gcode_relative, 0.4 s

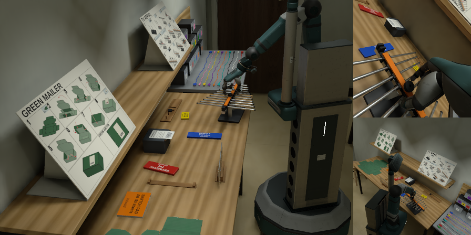R 106 414 160, 0 0 -100, 14 99 0, 32, tips 15 15 125, 15 80 126, 6 44 74. Base. Camera -1791 970 1025, 88 -11 -45, -16 -98 -7

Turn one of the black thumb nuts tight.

G91 G1 X4.8 Y-6.3 Z0.3 A0.0 B0.0 C-1.0 S31.0
